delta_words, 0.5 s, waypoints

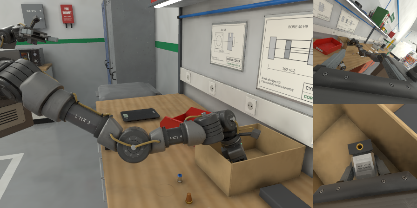R 307 479 697, 46 88 -8, -18 0 -98, 54. L -518 16 1109, 80 7 -60, -55 -30 -78, 110. Camera 506, -1 31 95, 100 2 0

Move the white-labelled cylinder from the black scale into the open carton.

R left 1 down 1 away 1 tipaway 0 open 12 L left 2 tipaway 0
